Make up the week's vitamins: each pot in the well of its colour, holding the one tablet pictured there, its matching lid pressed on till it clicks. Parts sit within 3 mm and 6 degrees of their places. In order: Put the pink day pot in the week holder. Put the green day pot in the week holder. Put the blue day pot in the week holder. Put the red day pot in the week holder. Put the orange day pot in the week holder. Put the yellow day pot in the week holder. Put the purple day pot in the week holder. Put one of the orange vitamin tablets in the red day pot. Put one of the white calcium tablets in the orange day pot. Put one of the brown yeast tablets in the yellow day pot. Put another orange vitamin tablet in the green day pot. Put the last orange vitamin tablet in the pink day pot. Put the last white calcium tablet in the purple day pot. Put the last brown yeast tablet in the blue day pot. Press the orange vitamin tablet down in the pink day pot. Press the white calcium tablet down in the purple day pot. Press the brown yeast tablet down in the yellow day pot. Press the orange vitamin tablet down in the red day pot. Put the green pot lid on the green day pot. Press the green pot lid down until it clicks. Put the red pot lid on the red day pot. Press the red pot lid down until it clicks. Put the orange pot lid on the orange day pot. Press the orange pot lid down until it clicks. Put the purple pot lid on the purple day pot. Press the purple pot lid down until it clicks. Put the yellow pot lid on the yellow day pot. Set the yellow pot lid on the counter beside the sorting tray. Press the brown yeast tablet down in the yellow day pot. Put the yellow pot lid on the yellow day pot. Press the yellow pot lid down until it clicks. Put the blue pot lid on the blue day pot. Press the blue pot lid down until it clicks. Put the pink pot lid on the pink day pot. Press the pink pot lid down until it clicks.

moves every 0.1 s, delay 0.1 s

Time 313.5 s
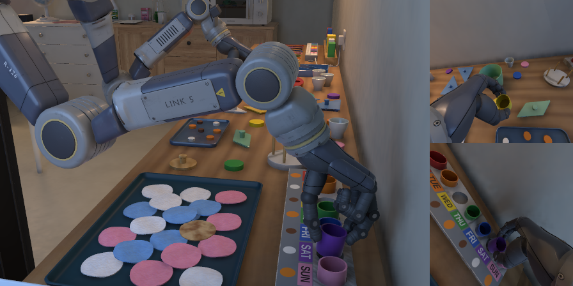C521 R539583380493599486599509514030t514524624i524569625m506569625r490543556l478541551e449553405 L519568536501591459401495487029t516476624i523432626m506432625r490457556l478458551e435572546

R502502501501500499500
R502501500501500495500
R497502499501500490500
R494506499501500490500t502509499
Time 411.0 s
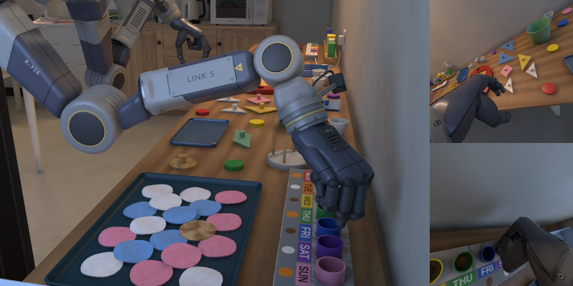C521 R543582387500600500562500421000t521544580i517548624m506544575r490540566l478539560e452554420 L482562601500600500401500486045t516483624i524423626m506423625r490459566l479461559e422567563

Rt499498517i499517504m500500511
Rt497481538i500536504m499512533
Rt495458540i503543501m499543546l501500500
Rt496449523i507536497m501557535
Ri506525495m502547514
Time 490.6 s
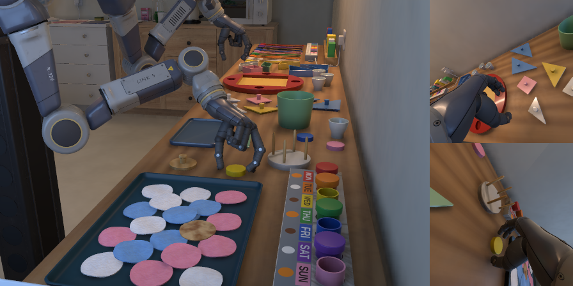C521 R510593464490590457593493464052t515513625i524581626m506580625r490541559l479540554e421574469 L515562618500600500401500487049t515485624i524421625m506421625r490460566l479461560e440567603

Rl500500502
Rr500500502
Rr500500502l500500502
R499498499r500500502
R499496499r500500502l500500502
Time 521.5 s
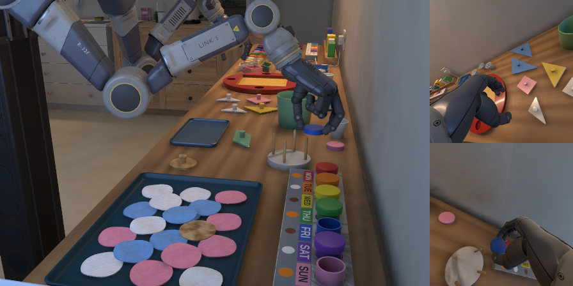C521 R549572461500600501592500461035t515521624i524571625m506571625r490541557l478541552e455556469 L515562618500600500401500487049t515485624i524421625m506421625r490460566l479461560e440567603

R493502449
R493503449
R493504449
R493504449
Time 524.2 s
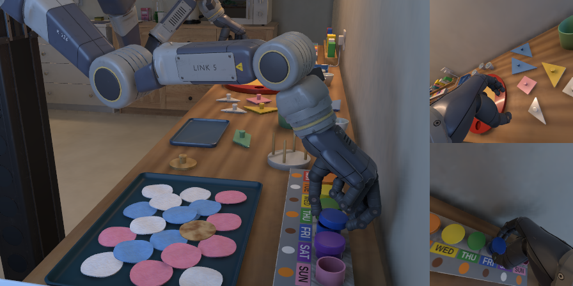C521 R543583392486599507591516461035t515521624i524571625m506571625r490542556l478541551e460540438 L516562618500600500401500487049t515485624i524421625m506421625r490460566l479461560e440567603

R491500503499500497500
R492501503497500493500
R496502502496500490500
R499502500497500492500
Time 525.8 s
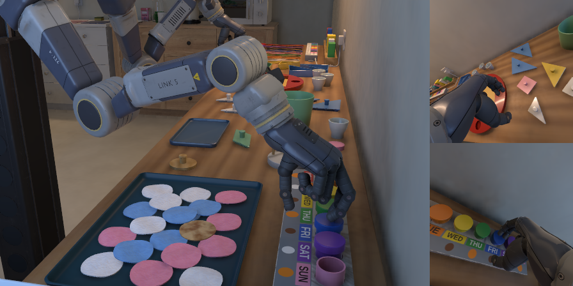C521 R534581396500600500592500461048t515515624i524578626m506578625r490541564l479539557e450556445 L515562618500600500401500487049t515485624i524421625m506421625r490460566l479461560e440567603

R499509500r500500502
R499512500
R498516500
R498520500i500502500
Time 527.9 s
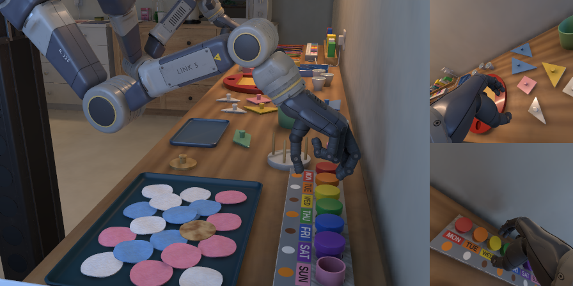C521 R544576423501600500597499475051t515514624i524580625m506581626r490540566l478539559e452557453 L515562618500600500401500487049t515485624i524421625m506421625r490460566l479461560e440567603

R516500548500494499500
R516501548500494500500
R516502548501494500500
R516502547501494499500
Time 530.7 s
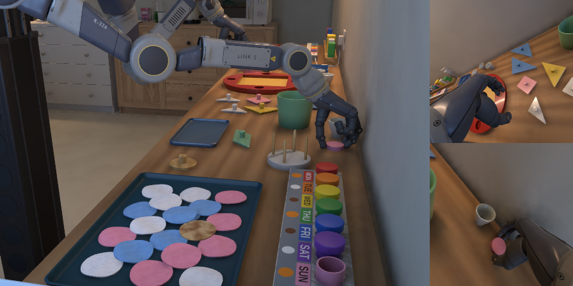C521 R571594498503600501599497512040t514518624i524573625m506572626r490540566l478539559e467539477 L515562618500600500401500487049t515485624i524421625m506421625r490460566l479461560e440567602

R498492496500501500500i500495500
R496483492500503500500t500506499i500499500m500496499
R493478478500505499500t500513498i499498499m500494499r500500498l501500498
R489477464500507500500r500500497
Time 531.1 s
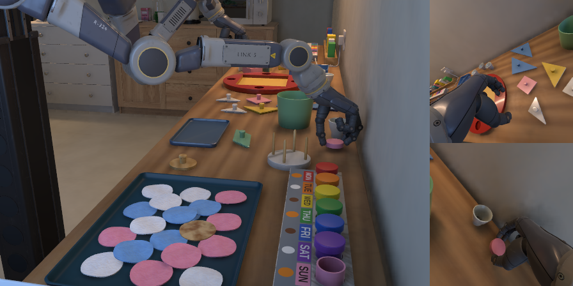C521 R571591497503600501599497511038t515516625i524569626m506570625r490540566l478539559e466541477 L515562618500600500401500487049t515485624i524421625m506421625r490460566l479461560e440567603

R487480455500508500500i499496498m500494498r500500497l501500497
R486484450500508500500t500511498i500495499m500493498r500500497
R485488448500508501500t501513498i500494499r500500497l500500498
R486489448500507500500m500492498r500500497l500500498e493509487
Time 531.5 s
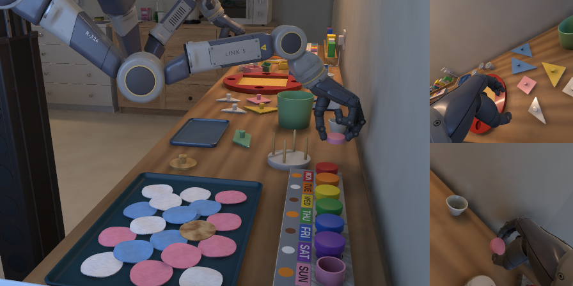C521 R566582478504600500600496498036t515519624i524570625m506569626r490540562l479539556e462549470 L515562618500600500401500487049t515485624i524421625m506421625r490460566l479461560e440567603

R486491448500507500500r500500497l500501498
R485492448500507500500l500501498
R485493448500507500500t500514498i499495499r500501497l500501498
R486494448500507501500
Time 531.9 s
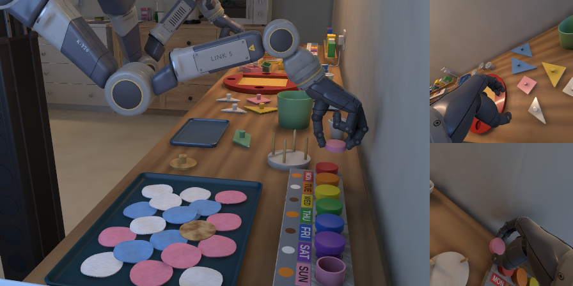C521 R559578455504600500599496487035t515519624i524569625m506569626r490540559l479540553e458553463 L515562618500600500401500487049t515485624i524421625m506421625r490460566l479461560e440567603

R486495448500507501500
R486495447500506500500r499501499l500501499
R485497448500506500500
R485497448500507500500
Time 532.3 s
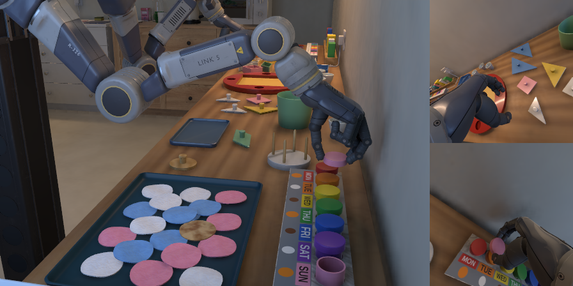C521 R553576431503600500597497477035t515519624i524569625m506569626r490541557l478541552e456553456 L515562618500600500401500487049t515485624i524421625m506421625r490460566l479461560e440567603

R485497447499507500500m500492497r500502499
R485498447499507500500
R486499448500507500500
R486499448500507500500
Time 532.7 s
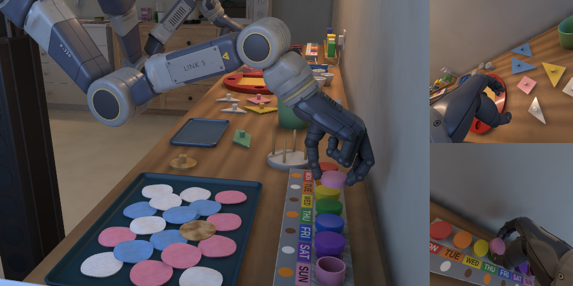C521 R547575411503600499595497468035t515519624i524569625m507569626r490543556l478542551e455552448 L515562618500600500401500487049t515485624i524421625m506421625r490460566l479461560e440567603

R485501448500507500500
R485502448499508500500
R486504450499508500500
R487506454500508499500
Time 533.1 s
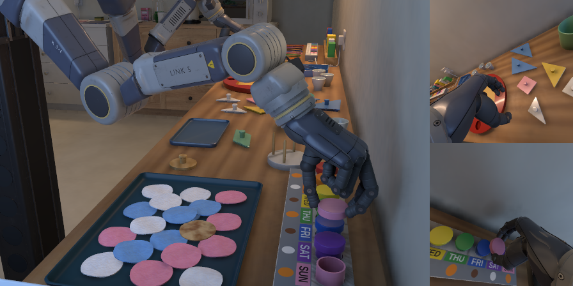C521 R540576385503600499590497456035t515519625i524569625m507569625r490543556l478542551e455548439 L515562618500600500401500487049t515485624i524421625m506421625r490460566l479461560e440567603

R489509464500508499500
R493510477499507500500
R496506489
hold
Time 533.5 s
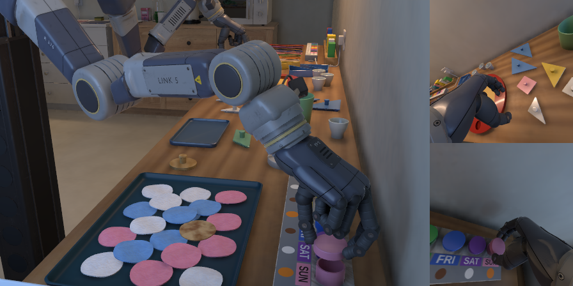C521 R536580368503600499584497446035t515519625i524569625m507569625r490543556l478542551e454544432 L515562618500600500401500487049t515485624i524421625m506421625r490460566l479461560e440567603

hold
hold
hold
R503502498502500505500
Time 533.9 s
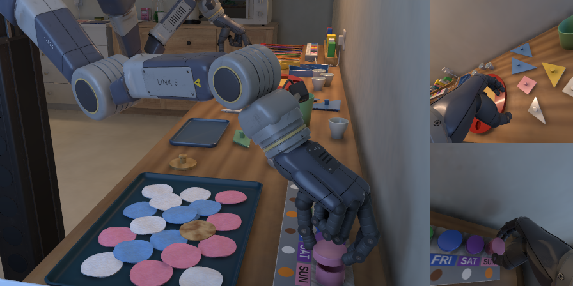C521 R535580368503600498584497446035t515519625i524569625m507569625r490543556l478542551e454544432 L515562618500600500401500487049t515485624i524421625m506421625r490460566l479461560e440567603

R506504496505500510500
R506503496505500510500
R502504499503500507500
R499504501
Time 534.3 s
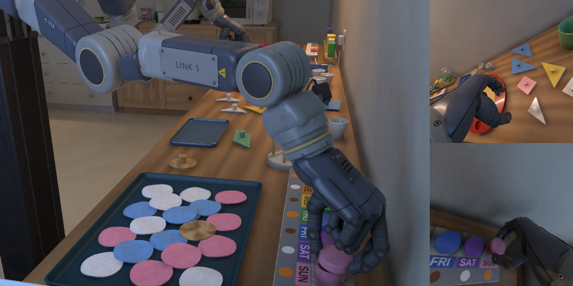C521 R538582366490599504583511446035t515519625i524569625m507569625r490543556l478542551e459531426 L515562618500600500401500487049t515485624i524421625m506421625r490460566l479461560e440567603

R495503503
R492501505498500498500
R493501505496500493500
R496502503495500491500
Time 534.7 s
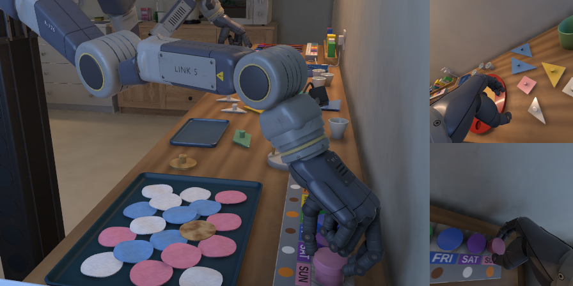C521 R536583368491600503583509446035t515519625i524569625m507569625r490543556l478542551e458533427 L515562618500600500401500487049t515485624i524421625m506421625r490460566l479461560e440567603

R499502500496500493500
R500501499t500509499i499497500m500494498
R500500499499500499500t500503500i500499500m500498500
R500498500t500499500i500501500m500501500
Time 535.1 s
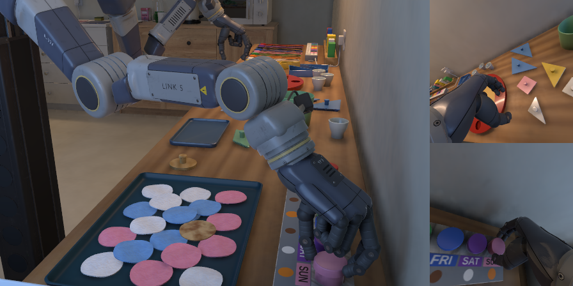C521 R536584367500600498584499445036t515518625i524569626m507569625r490543556l478542551e455543431 L515562618500600500401500487049t515485624i524421625m506421625r490460566l479461560e440567603

R499497500t500498500i500502500m500503500
R499496500t500497500i500504500m500504500
R498492501t500496500i500505500m500505500
R494490503i500506500m500507500r500499502l500500503
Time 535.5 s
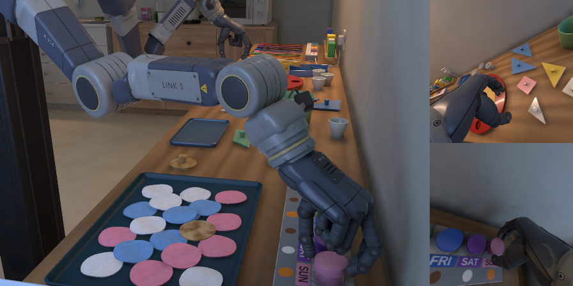C521 R536583367500600497584499445041t515516625i524572626m507572626r490543556l478542551e455543431 L515562618500600500401500487049t515485624i524421625m506421625r490460566l479461560e440567603

R485493509502500500500t500500499r500498506l501498505
R479498513503500500500t500502500r500499504l500499503
R484502509502500500500t500502500r500498506l501498504
R493505504r500499505l501499504
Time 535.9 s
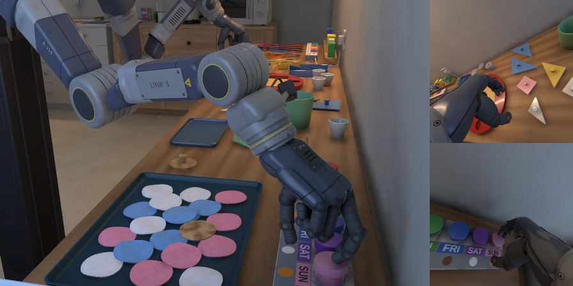C521 R530581371500600499584499445049t515515624i524578626m507579626r490542561l478540555e452548434 L515562618500600500401500487049t515485624i524421625m506421625r490460566l479461560e440567603

R498508501l501499503
R499510500r500500502l500500502
R498513501i500501500
R498516501
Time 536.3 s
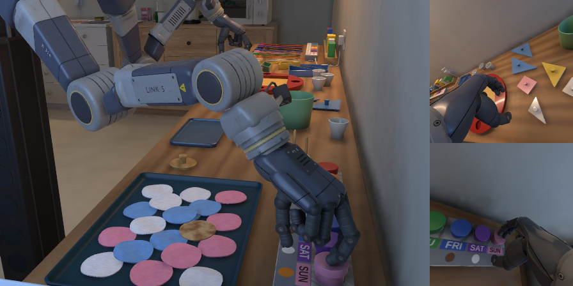C521 R530582372501600499584498445047t515515625i524577625m507578625r490540565l479539559e451550435 L515562618500600500401500487049t515485624i524421625m506421625r490460566l479461560e440567603

R498520501i500502500m499501500
R498522501
R497522501i500504501m500503501
Ri500505502m500504502
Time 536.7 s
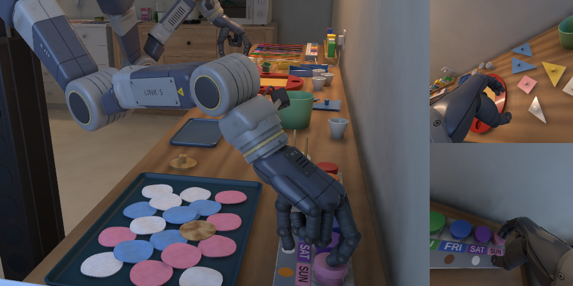C521 R530583371504600497584495445045t515515625i523575624m506576624r490540566l479539560e450551435 L515562619500600500401500487049t515485624i524421625m506421625r490460566l479461560e440567602

Ri500506502
Ri500507502m500505503
R496519501
R496506501i500508502m500506503
R497494501t500496500i500512501m500510502
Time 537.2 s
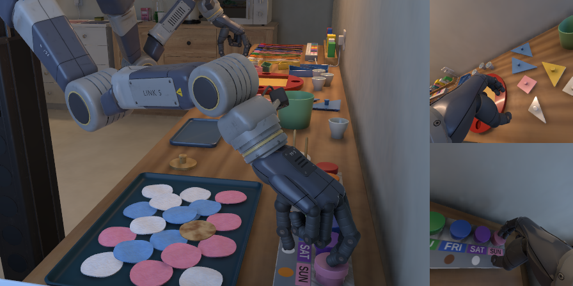C521 R530583372504600498584495445046t515515625i523576625m506577625r490540566l479539560e450551436 L515562619500600500401500487049t515485624i524421625m506421625r490460566l479461560e440567602

R499485500t500488500i500521499m500518501
R497477501t500485500m500521499
R490471508500497500500i500506499m500509499
R483469514500495500500i500498500m500499499
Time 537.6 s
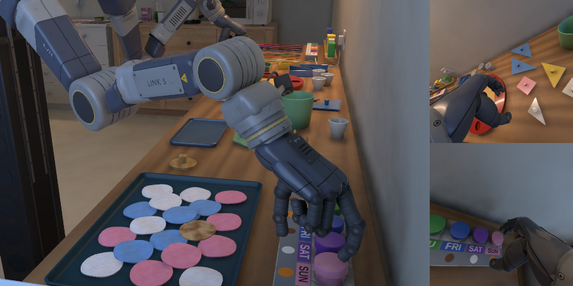C521 R529577372500600500584500445076t515505625i523596626m506596627r490540566l479539560e452549435 L516562618500600500401500487049t515485624i524421625m506421625r490460566l479461560e440567603

R478469519501495501500
R476471521501494501500
R475474522500494500500
R476478521500495500500
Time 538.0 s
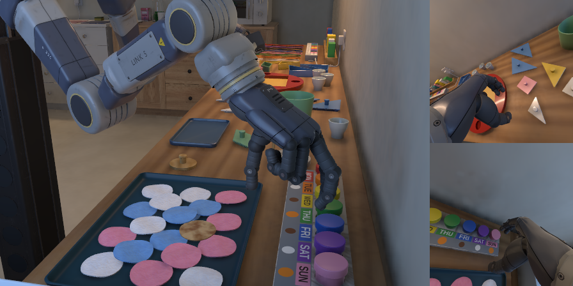C521 R521564380500600500588500452080t515499625i523595625m506595626r490540566l479539560e450552437 L515562618500600500401500487049t515485624i524421625m506421625r490460566l479461560e440567603

R480485517501495501500
R486492511501495501500
R492497505
hold
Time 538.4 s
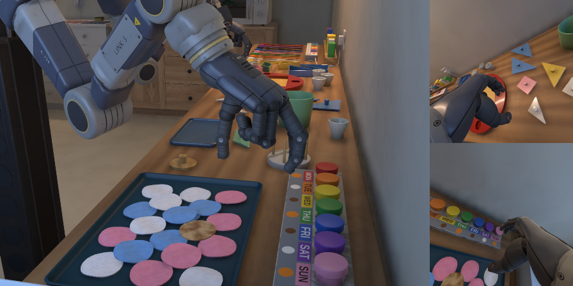C521 R512557387500600500591500459080t515499625i523595625m506595626r490540566l479539560e447555438 L515562618500600500401500487049t515485624i524421625m506421625r490460566l479461560e440567603

R499500500
hold
hold
hold
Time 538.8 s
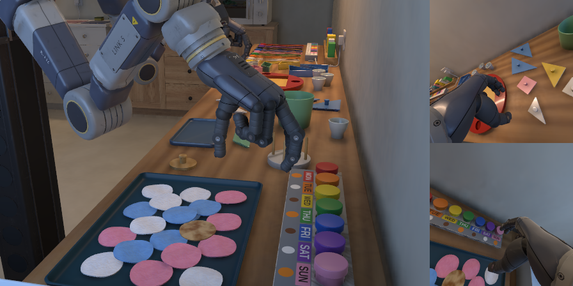C521 R512557388500600500592500460080t515499625i523595625m506595626r490540566l479539560e447555438 L515562618500600500401500487049t515485624i524421625m506421625r490460566l479461560e440567603

hold
hold
hold
hold
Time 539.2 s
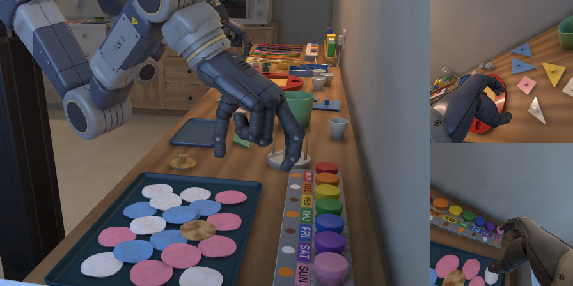C521 R512557388500600500591500460080t515499625i523595625m506595626r490540566l479539560e447555438 L515562618500600500401500487049t515485624i524421625m506421625r490460566l479461560e440567603

done
